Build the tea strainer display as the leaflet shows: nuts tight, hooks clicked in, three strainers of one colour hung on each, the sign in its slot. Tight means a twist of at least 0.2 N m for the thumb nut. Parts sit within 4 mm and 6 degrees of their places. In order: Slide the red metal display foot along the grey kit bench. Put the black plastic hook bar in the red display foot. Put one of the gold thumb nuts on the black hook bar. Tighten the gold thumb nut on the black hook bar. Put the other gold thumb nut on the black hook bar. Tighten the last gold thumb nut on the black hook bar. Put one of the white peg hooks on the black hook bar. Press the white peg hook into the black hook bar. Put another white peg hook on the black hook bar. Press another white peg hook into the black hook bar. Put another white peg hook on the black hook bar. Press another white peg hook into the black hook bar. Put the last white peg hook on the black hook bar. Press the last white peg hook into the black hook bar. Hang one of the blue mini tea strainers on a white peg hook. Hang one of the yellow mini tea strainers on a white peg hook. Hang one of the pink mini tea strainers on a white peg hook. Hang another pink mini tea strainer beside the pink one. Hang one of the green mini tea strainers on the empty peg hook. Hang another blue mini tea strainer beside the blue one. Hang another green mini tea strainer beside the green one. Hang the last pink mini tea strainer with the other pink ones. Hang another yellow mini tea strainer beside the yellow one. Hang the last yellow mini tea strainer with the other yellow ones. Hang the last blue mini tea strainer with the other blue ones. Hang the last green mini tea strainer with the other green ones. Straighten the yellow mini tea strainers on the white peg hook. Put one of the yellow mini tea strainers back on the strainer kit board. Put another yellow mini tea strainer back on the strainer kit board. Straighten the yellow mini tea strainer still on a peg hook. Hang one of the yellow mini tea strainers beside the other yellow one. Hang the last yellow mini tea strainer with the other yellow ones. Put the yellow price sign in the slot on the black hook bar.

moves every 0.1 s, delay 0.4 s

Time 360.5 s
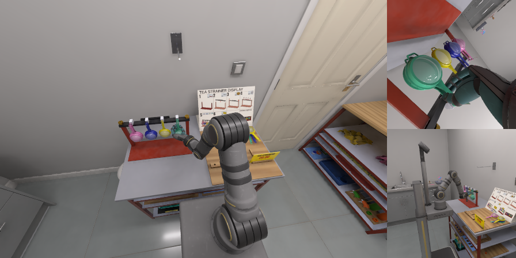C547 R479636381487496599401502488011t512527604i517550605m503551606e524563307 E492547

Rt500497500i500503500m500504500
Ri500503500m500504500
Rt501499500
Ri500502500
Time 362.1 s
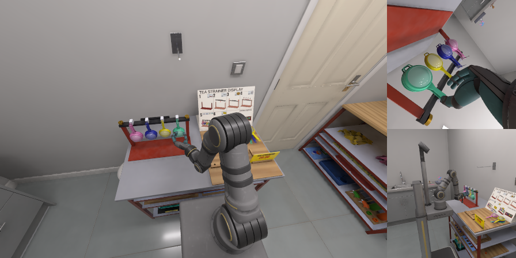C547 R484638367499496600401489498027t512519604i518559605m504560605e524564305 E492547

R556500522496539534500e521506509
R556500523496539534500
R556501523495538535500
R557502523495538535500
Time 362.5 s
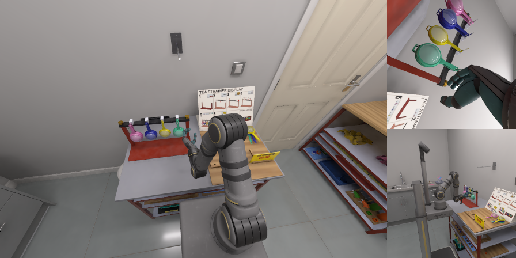C547 R501636371537505593418456536028t512519604i518559605m504560605e526567312 E492547

R558502522495538535500
R560503521496538535500
R561504519496538535500e529498496
R561505518497538535500e531500496
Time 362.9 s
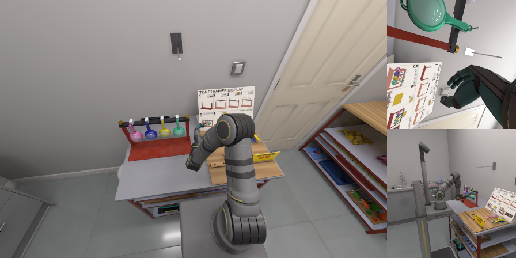C547 R520637377566529569460435565028t512519604i518559605m504560605e532568314 E492547

R562506517497537536500
R562507516498536536500
R562508515500536537500
R561510513501535537500
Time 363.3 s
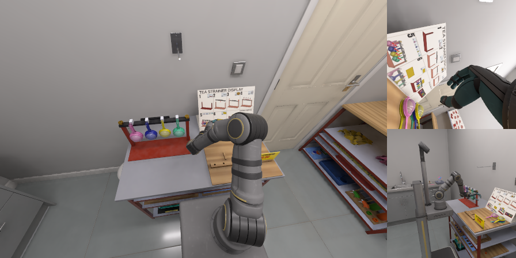C547 R539639383572558538515434573028t512519604i518559605m504560605e540566313 E492547

R562513512502534538500
R561520511503533538500e541521501
R559527510504531536500
R546538507504523528500
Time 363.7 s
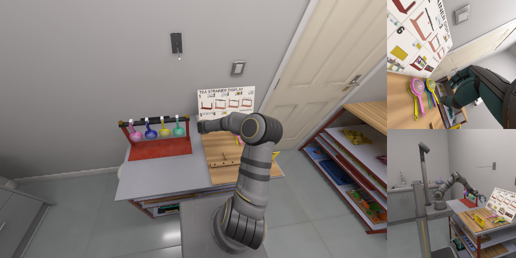C547 R557642387553584510565452558028t512519604i518559605m504560605e550567312 E492547

R530545504503515518500
R515545501502507509500
R506538500
R502525500
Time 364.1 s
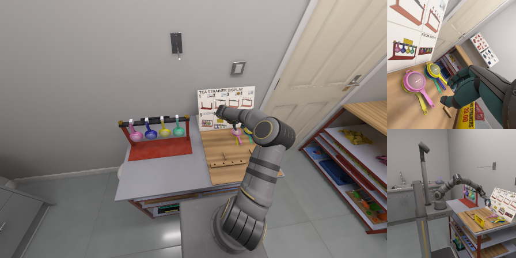C547 R575648390516599499595485527028t512519604i518559605m504560605e562573312 E492547

hold
hold
hold
hold
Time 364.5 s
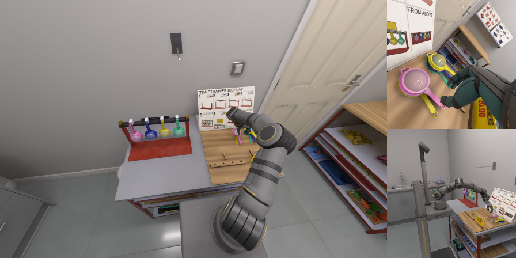C547 R582662391500600500599500514028t512519604i518559605m504560605e567582315 E492547

hold
hold
hold
hold
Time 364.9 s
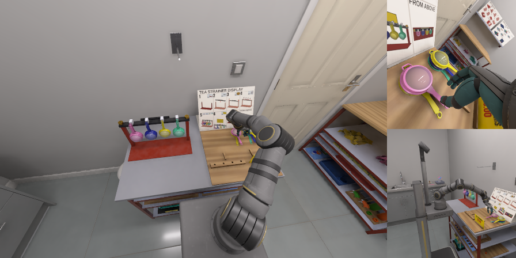C547 R582665391500600500599500514028t512519604i518559605m504560605e568583315 E492547

R499500500
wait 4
R499507500500501500500t500501500
R499515500t501505500i500497500m500499500
R498522500500502500500t500502500i500498500m500498500
R499525500t500502500m500499500
R499524499t500505499i500496499m500498500
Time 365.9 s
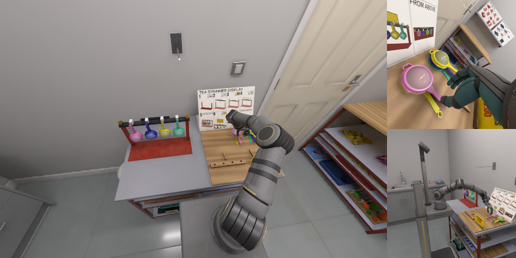C547 R582665391500600500599500514028t512519604i518559605m504560605e568583316 E492547

R500520499t500501500i500499500m499500500
R500513500t500504500i500497500m500499500
R500507500t500498501i500501501
Rm500499500
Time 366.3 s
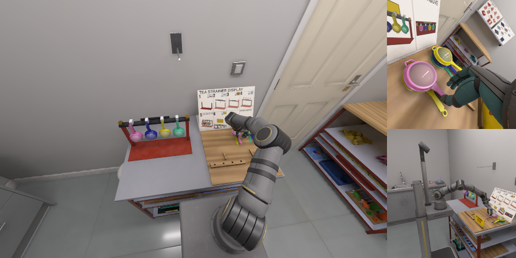C547 R581671391500600500599500512023t513522604i518557605m504558605e567586317 E492547

Rt500501500i500498500m500498500
Rt500505500i500494500m500496500
hold
Rt500505500i500494500m500496500
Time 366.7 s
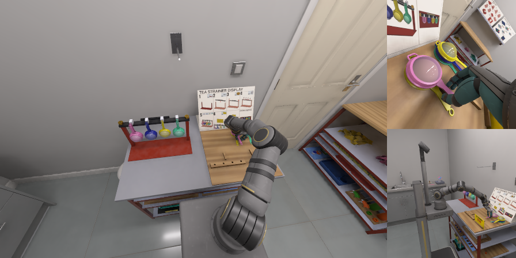C547 R581676391500600500599500512019t513525604i518555605m504558605e567589319 E492547

Rt500499500i500499500m500496501
Ri500499499m500496500
Rt500500499m500495500
Rm500494499
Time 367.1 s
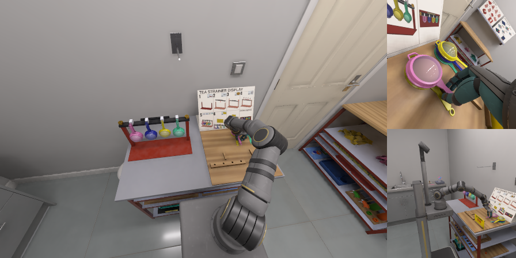C547 R581676391500600500599500512014t513526605i518552606m504554605e567589319 E492547

Rt500506498i500496499m500499499
Rt501511498i500494499m500499499
Rt501513497i500493498
Rm500497499
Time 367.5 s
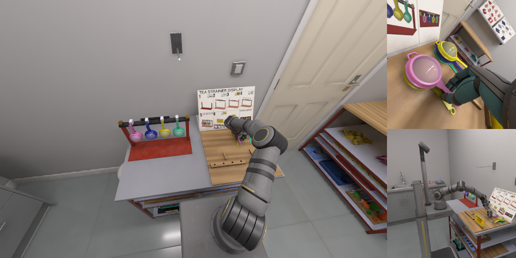C547 R581676391500600500599500512013t513525605i518551605m504550605e567589319 E492547

Rt501510497
Rm500496498
Ri499493498
hold
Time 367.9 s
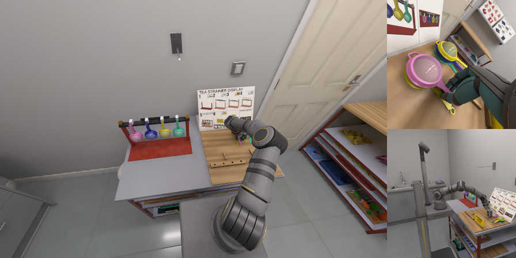C547 R581676391500600500599500512011t513527605i518550606m504550605e567589319 E492547

hold
R500489500
R499478500
R496465499499499498500
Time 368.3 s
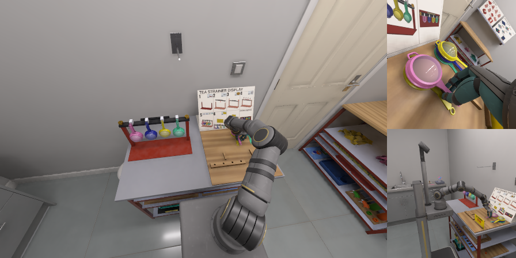C547 R581676391500600500599500512011t513527605i518550605m503550605e567589319 E492547

R490458496498495496500
R473458489495487489500
R456461480492477481500
R440468473490469474500e469465490
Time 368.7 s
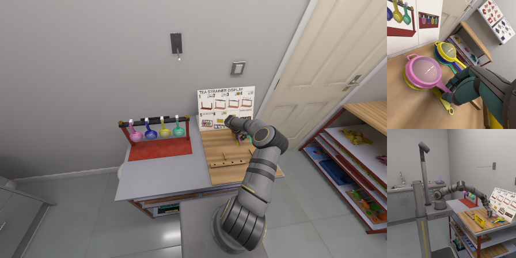C547 R581674391500600500599500512011t513527605i518550606m503550605e567588318 E492547

R433474467489465471500
R428480464490462470500
R426483462491461471500
R423484461492460472500
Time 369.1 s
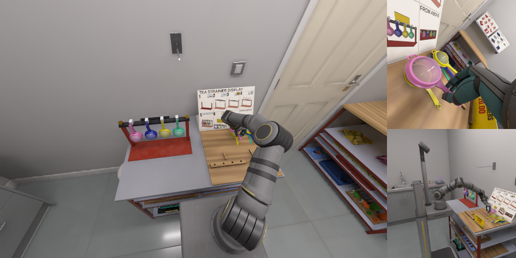C547 R575662388509600497597492523011t513527605i518550606m503550605e563578315 E492547

R422485461493459473500e463484493
R420486462494458473500e464489495
R420486463496457474500e465492496
R419486465497457475500e463495496
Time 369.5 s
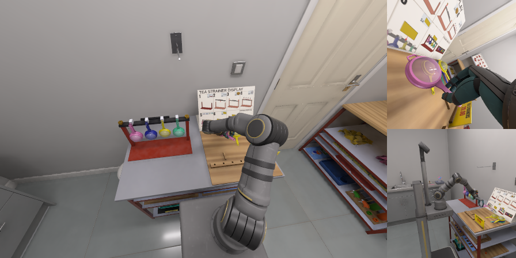C547 R555654378542591497574468560011t513527605i518550606m503550605e552568312 E492547

R418486467499457476500t500510497m500498499e463496495
R416486470500457476500e464500496
R414486474502457477500
R413486478503458477500
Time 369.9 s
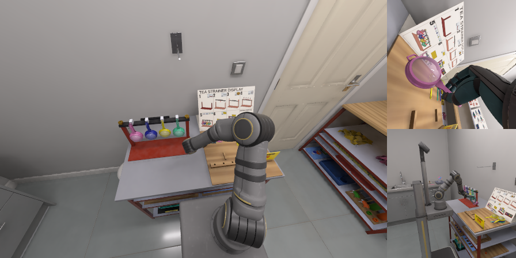C547 R531649366564575516528457586011t513527605i518550606m503550605e540564310 E492547

R412487481505459478500
R412488484506461479500e468507497
R412488487508462480500e470508497
R412488490509464480500e472510498
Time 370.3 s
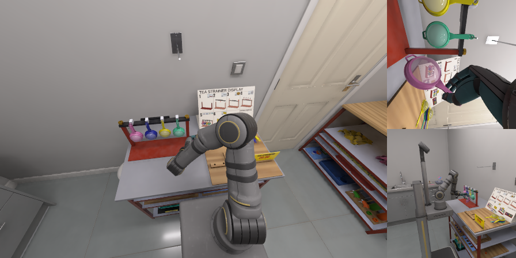C547 R504643357567557548475457587011t512527604i518550606m503551605e529563308 E492547

R412489492511464481500e474510497
R412489494512465481500e476510497
R412490496513464481500e478510497
R413490499514464480500e480511498
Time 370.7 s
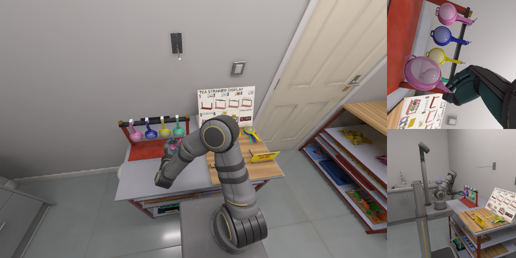C547 R476639353551539576432464564011t512527604i518550606m503551605e518565307 E492547

R416492504515465479500e482512500
R428494514515470481500t502509497i500492497
R443497524513476484500
R464500530508484490500
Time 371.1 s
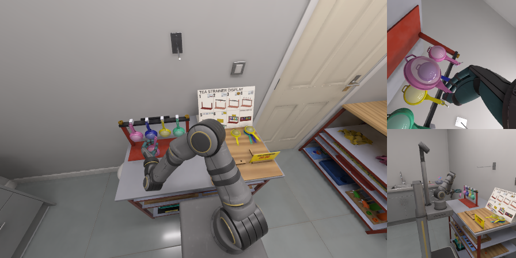C547 R447635351525520595407476529011t512527604i518550606m503551605e510568306 E492547

R481502530
R494502522
hold
R501500506500500500500
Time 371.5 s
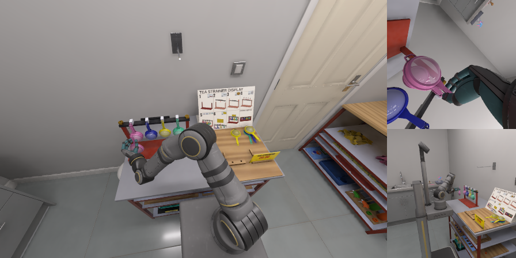C547 R421632353494502600400495494011t512527604i518549605m503551605e505572306 E492547

hold
hold
hold
hold
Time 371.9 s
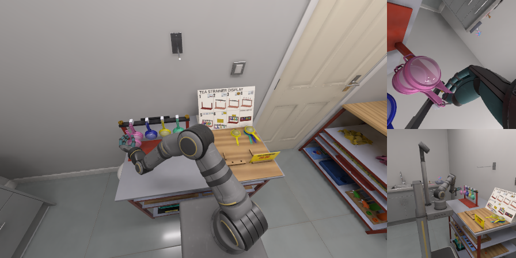C547 R416633360486500599401500486011t512526604i518549605m503551605e504575308 E492547

hold
hold
R502499501
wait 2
R501500505501500502500
R500501510501501504500t503510497
R499502516
R498502519501501503500
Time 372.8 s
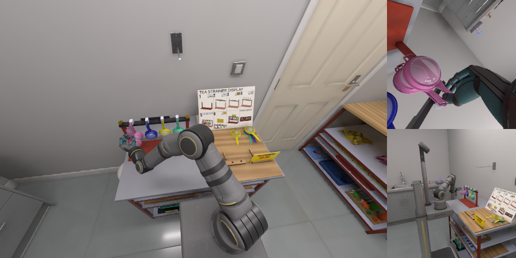C547 R416633361487499599401500487011t512526604i518549605m503551605e504575309 E492547

R498502518
R499502515502500501500
R500502510
R501502506503499500500
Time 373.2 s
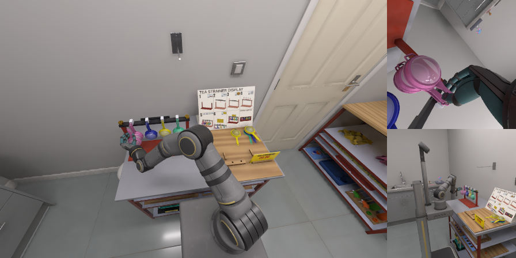C547 R416633364488498599401497487011t513526604i518549605m503550605e503577310 E492547

R501502503503499500500
R501502501503500501500
hold
hold
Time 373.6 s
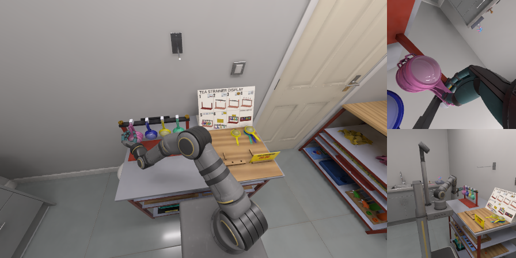C547 R415634368488497599401496488011t513526604i518549605m503550605e503580311 E492547

hold
hold
Rt501505499i499496499m500499500
Rt501500500i500499500m500499500
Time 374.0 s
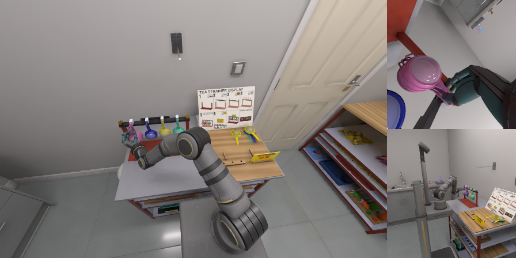C547 R415635369488494599401496487011t513526604i518549605m503550605e502581312 E492547

Rt500499500i500501500m500501500
Rt500498500i500502500m500502500
Rt500498500i500502500m500503500
Rt500497500i500503500m500503500
Ri500504500m500504500
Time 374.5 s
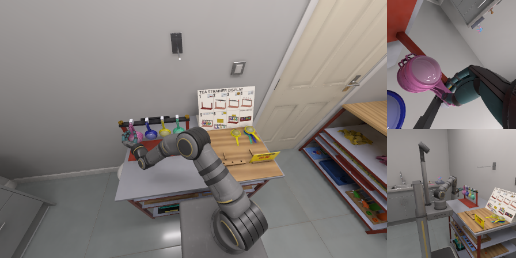C547 R415635368488493599401496487013t513525605i518550606m503551605e502581312 E492547

Rt500499500i500504500
Ri500503500
hold
R502499495
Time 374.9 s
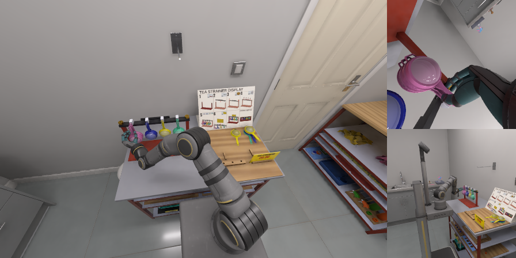C547 R415635368488493599401496487018t513523605i518552605m503554605e502581312 E492547

R503500486
R508501472499501501500t500495500i499505500m500505500e502492496
R517502460496504503500t500490500i499511500m500511500e504488494
R535502457491510506500t500485500i500516500m500516500
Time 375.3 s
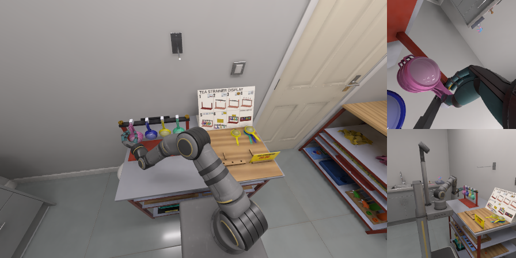C547 R415635368488493599401496487021t513522605i518556605m503556605e502581312 E492547

R556502463485518509500t500482500i500518500m500518500
R574502474482525512500t500481500i500518500m500518500
R585502484481529512500t500482499i500514500m500517500e527475495
R589502492483531512500i500509500e529476496
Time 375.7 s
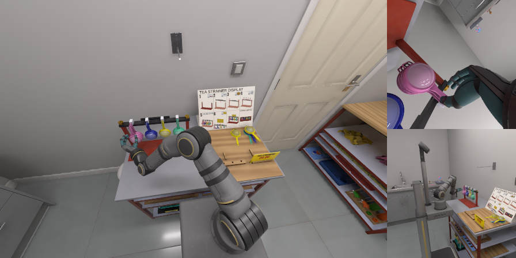C547 R418636360489495599401494489034t513517605i518563606m503563605e502579310 E492547

R591502497485531511500i500505499e531477496
R592502503487532511500e531478494
R592502508488533511500e533480493
R591502515488535513500e533482493
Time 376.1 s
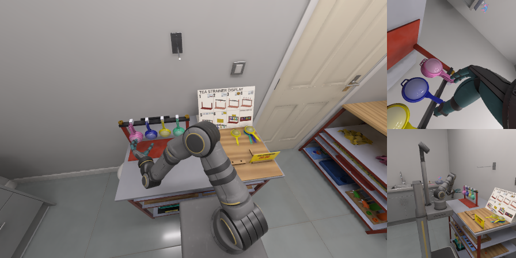C547 R440637351513514598403483515077t513495605i518584606m503584606e508571308 E492547

R591503520489537514500e534484492
R590503526490539517500e533486493
R589504531491541519500e533489493
R587504536492543521500e533492495
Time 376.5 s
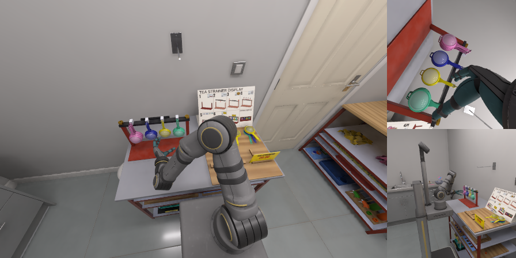C547 R469638352541531586416477549081t513491604i518587605m503588606e518564307 E492547

R585504541492544523500e532496498
R583505545493544524500e532500501
R582504549494543525500e532504505
R582505551496541526500e533508508
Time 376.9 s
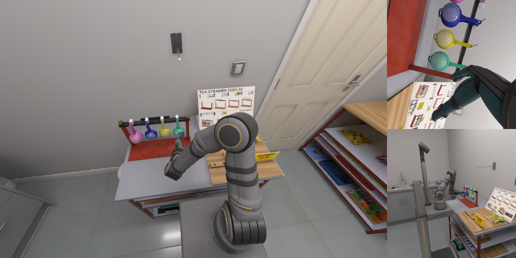C547 R497640359564549559447472580081t513491604i518587605m503588606e528560304 E492547

R582504553497539526500e534512511
R582505553499537527500e535517514
R582505553500535528500
R583507552503534530500
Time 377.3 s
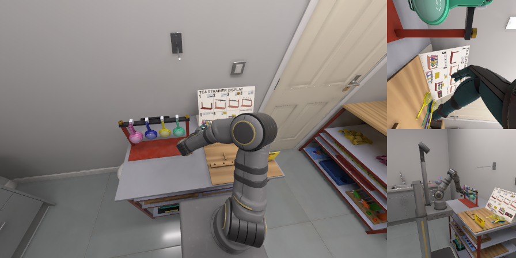C547 R523642372568570522498472596081t513491604i518587605m503588606e539559304 E492547

R583510552506533532500
R582515549510532533500
R579522546513531532500
R565532537513525527500
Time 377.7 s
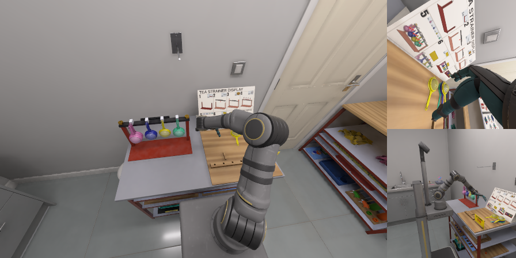C547 R548645387548588496544480588081t513491604i518587605m503588606e549564308 E492547

R545542525510517518500
R524546514506509510500
R509542506
R502531502
